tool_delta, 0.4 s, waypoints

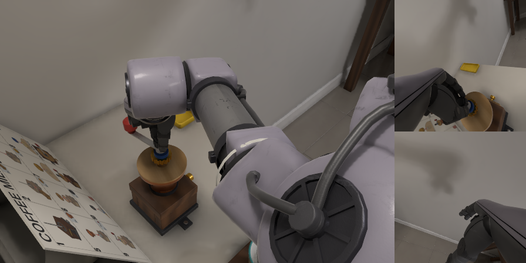R 561 286 1010, 0 100 0, -52 0 85, 96, tips 15 -12 123, 26 105 124, 5 106 125, -16 106 122, -40 102 103. L -58 483 467, -1 100 -2, 21 -2 -98, 18, tips 16 -29 124, 22 -63 125, 5 -62 125, -12 -43 55, -28 -40 51. Base. Camera 1455, 1 70 71, 100 -2 0

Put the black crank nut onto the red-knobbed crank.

R499500500500500500500 L500500500501500585485t502483495i499508498m500505498r500500500l500500500
